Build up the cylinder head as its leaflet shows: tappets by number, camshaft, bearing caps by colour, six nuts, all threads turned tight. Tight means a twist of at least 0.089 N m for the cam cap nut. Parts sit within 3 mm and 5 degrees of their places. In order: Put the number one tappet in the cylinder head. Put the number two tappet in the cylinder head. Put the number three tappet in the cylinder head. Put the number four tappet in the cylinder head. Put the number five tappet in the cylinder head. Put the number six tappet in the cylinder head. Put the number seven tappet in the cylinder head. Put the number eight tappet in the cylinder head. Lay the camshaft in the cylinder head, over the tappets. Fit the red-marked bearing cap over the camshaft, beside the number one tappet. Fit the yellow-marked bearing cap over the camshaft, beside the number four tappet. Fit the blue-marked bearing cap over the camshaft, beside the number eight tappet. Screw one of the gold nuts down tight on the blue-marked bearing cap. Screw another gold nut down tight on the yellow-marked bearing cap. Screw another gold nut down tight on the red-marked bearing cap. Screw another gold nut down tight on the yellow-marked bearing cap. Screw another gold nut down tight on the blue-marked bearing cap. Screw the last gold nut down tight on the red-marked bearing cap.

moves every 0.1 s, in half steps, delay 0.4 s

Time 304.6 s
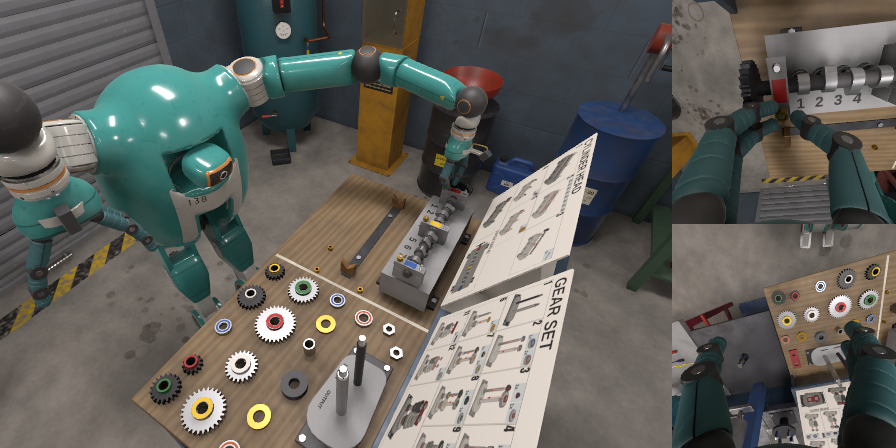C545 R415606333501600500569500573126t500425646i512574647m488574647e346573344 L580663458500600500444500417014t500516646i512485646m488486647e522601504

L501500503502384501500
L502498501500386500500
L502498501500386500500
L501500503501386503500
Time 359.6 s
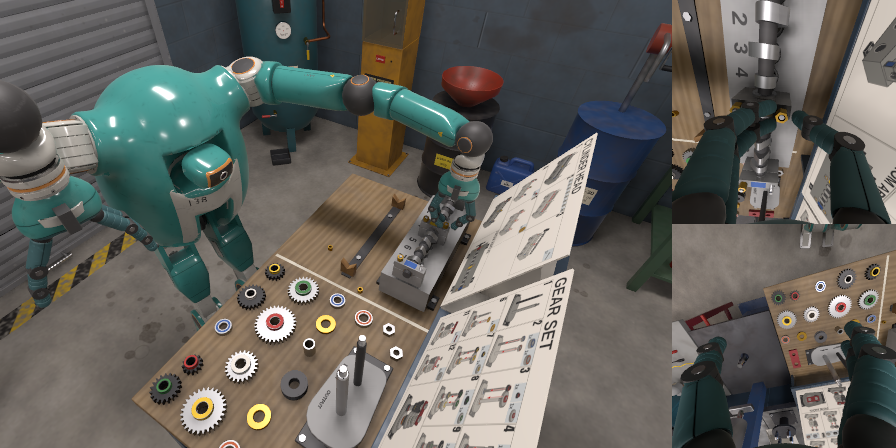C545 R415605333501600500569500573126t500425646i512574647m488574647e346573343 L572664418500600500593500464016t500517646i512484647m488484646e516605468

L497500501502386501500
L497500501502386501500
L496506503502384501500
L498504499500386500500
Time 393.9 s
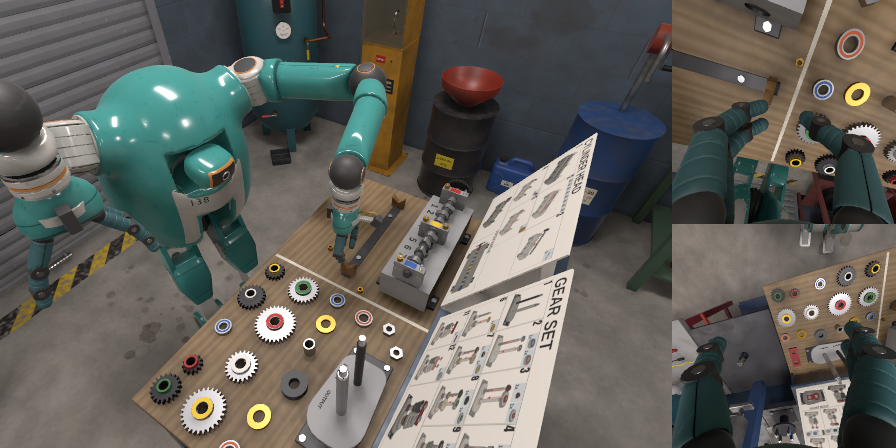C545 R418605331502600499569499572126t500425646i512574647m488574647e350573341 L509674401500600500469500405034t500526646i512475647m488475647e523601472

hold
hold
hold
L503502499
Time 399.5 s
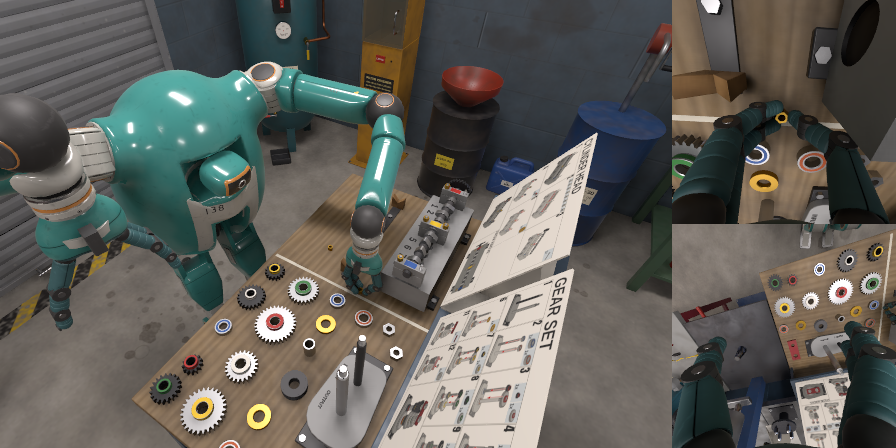C545 R427605325501600500570500572126t500425646i512574647m488574647e358573336 L518699393500600500585500448005t500513646i512491647m488489647e531613461

hold
Lt500494498
hold
hold
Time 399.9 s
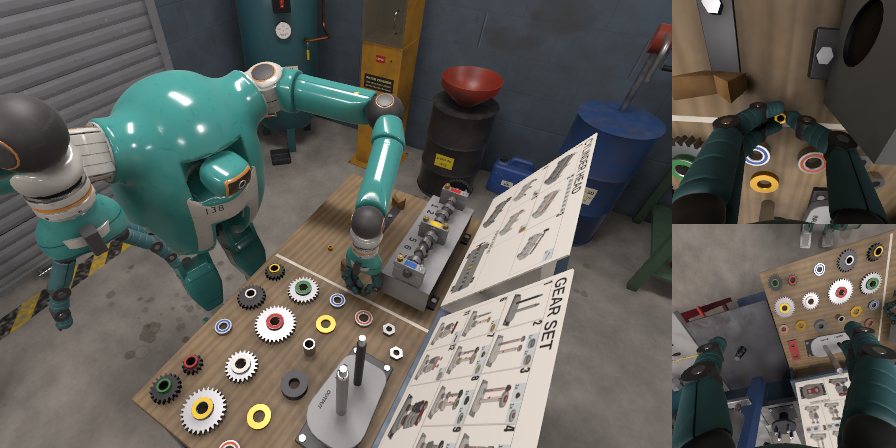C545 R427605325501600500570500572126t500425646i512574647m488574647e358573336 L518699393500600500585500448001t500510644i512492646m488491646e531613461

hold
hold
hold
hold
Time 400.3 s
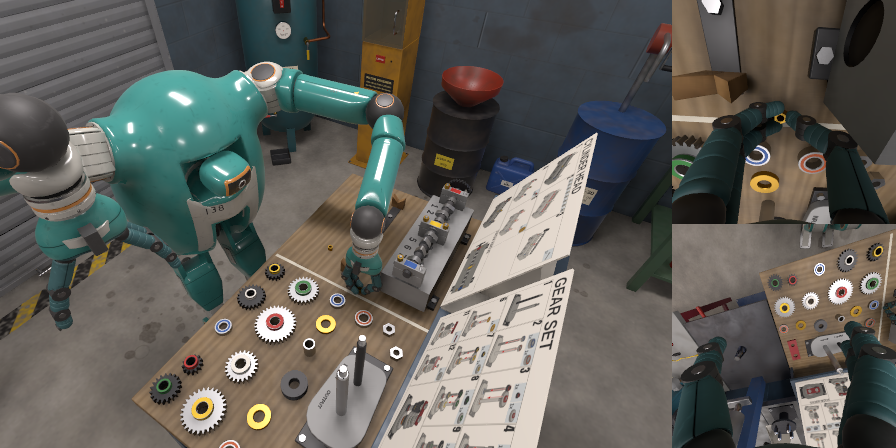C545 R427605325501600500570500572126t500425646i512574647m488574647e358573336 L518699393500600500585500448001t500510644i512492646m488491646e531613461

hold
hold
hold
hold
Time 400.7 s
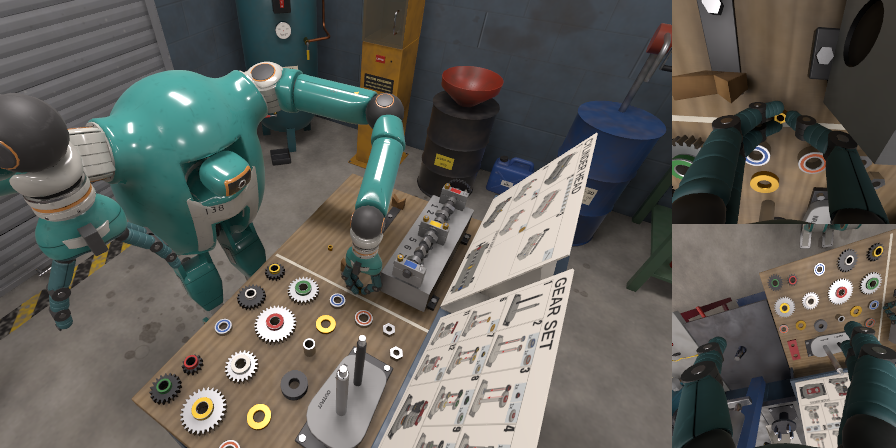C545 R427605325501600500570500572126t500425646i512574647m488574647e358573336 L518699393500600500585500448001t500510644i512492646m488491646e531613461

hold
L500492500
L500474500
L501448498
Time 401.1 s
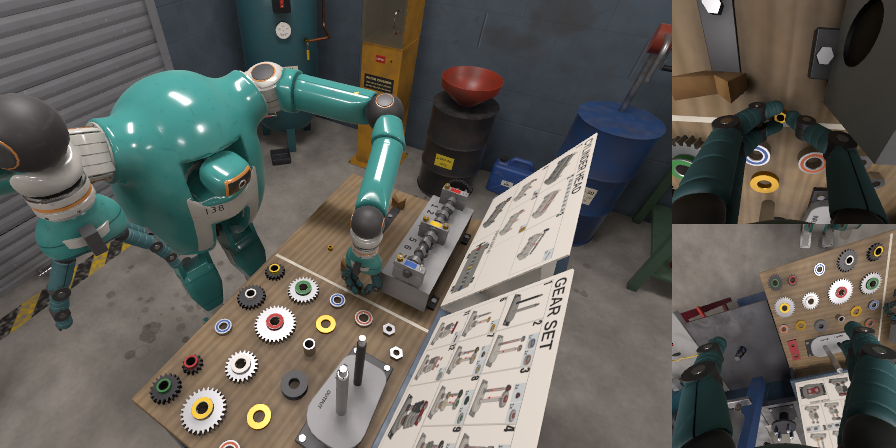C545 R427605325501600500570500572126t500425646i512574647m488574647e358573336 L518699393500600500585500448001t500510644i512491646m488492646e531613461

L500428500
L499416502
L499414502500498500500
L507414499500488500500
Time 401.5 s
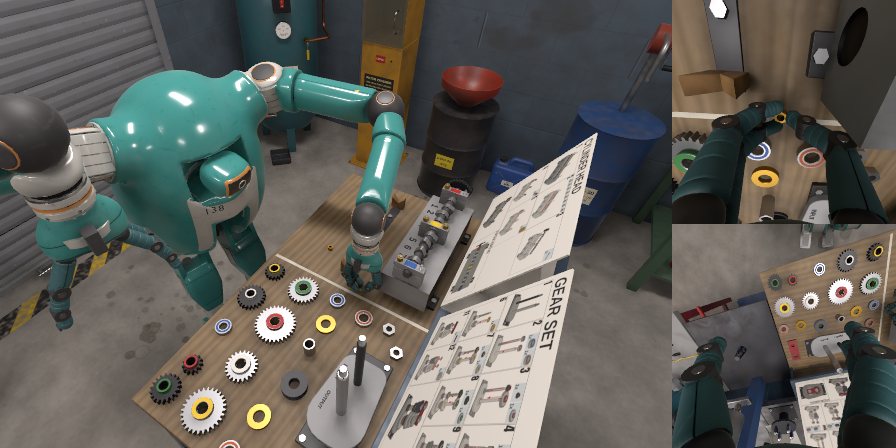C545 R427605325501600500570500572126t500425646i512574647m488574647e358573336 L518695393500600500585500448001t500510645i512491646m488492646e531612462

L515412496502474501500
L532416493502450501500e492454503
L548430487500422500500e490460498
L560448484500406500500t500493497i500506498
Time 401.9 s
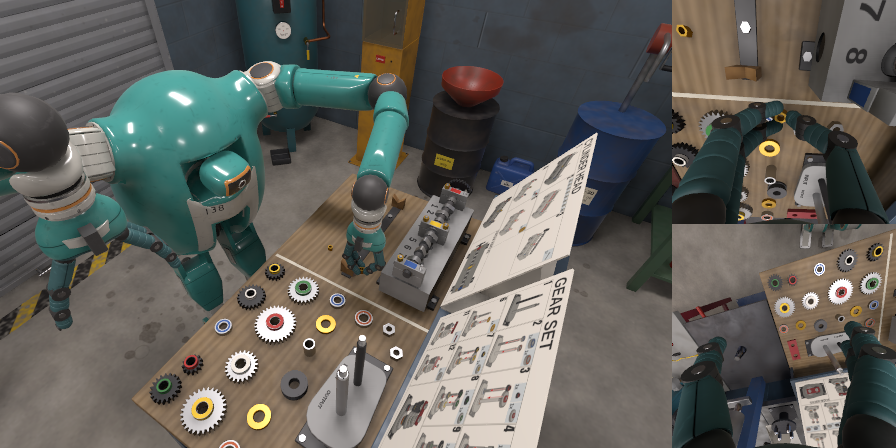C545 R427605325501600500570499572126t500425646i512574647m488574647e358573336 L518677393500600499586500450001t500510645i512491646m488492646e531602464

L562468485502402501500
L563478483502398501500
L563484483501398498500
L560486484501402498500
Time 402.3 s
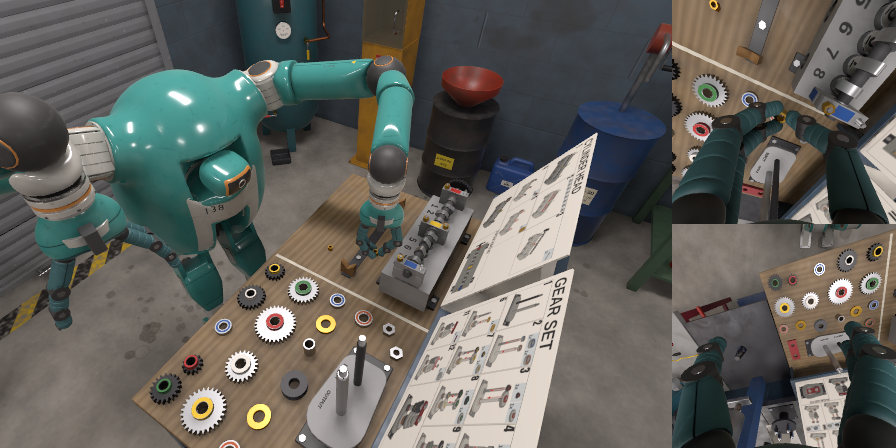C545 R427605325501600500570500572126t500425646i512574647m488574647e357572336 L527660391500600499600500493001t500510645i512491646m488492646e530593465

L558490485500408500500
L547502489500424500500
L530522492501450498500
L516526494499474497500
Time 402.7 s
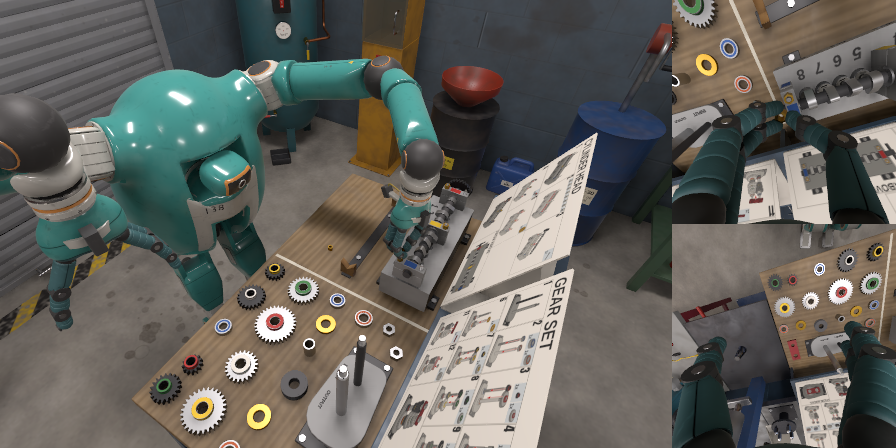C545 R427605325501600500570500572126t500425646i512574647m488574647e358572336 L541655388500600501576500565001t500510645i512491646m488492646e528591461

L507514499
hold
hold
hold
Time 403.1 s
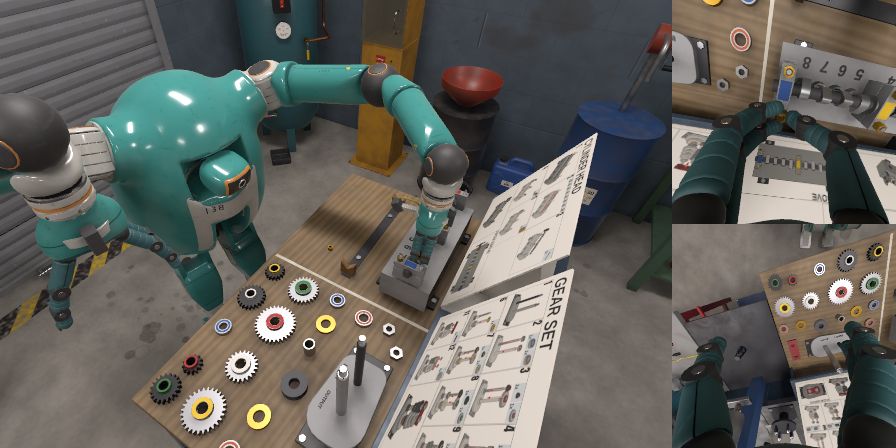C545 R427605325501600500570500572126t500425646i512574647m488574647e357572336 L550657385500600501537500593001t500510645i512491646m488492646e526593456

hold
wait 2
L501508498497468501500
L502516496495440502500
L502520496496454503500
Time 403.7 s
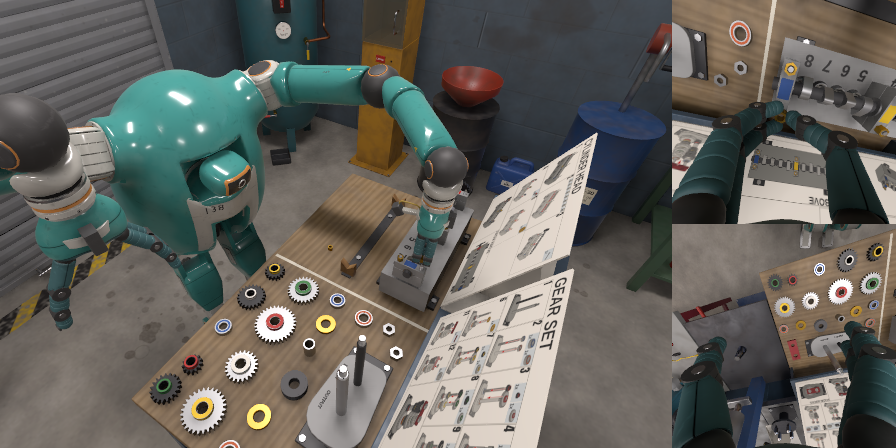C545 R427605325501600500570500572126t500425646i512574647m488574647e357572336 L550658385500600500535500594001t500510645i512491646m488492646e526594456

L501518498497482501500
L500516500498496499500
L500514500500508500500
L503510499500550500500
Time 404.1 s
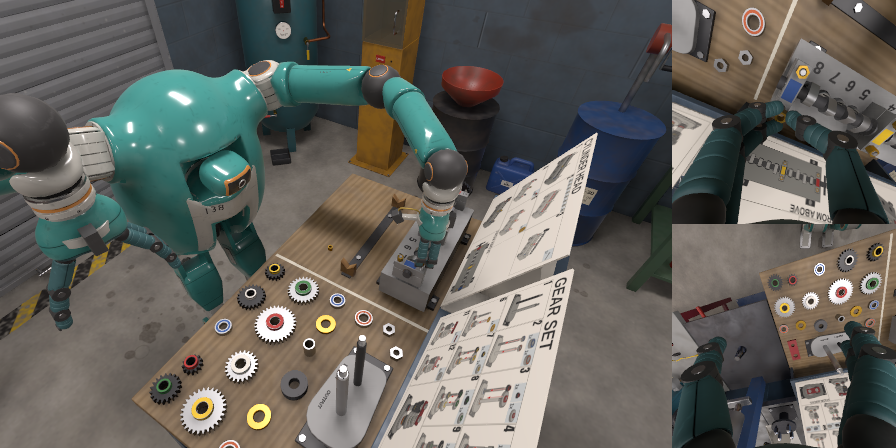C545 R427605325501600500570500572126t500425646i512574647m488574647e357572336 L550660385500600497509503600001t500510645i512491646m488492646e527595457

L503504499500594500500
L502502496500614500500m500503499
L502502496500620500500
L502500496498620499500
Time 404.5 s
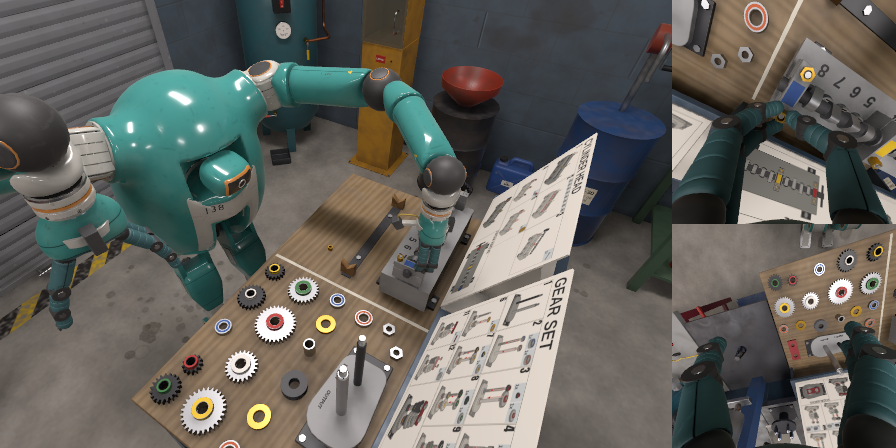C545 R427605325501600500570500572126t500425646i512574647m488574647e357572336 L551664385499600497513503599001t500510645i512492646m488492646e527596457

L500500496498620499500
L500500496498618499500
L500500496498618499500
L497500496498618499500
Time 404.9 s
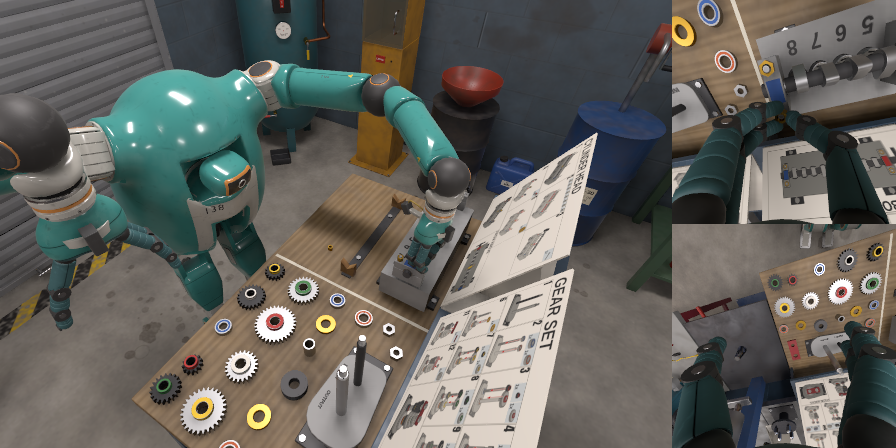C545 R427605325501600500570500572126t500425646i512574647m488574647e357572336 L551664385498600498583503556001t500510645i512492646m488492646e527599456

L497500496498618499500
L496500498498618499500
L496500498498618499500
L498500499498620499500
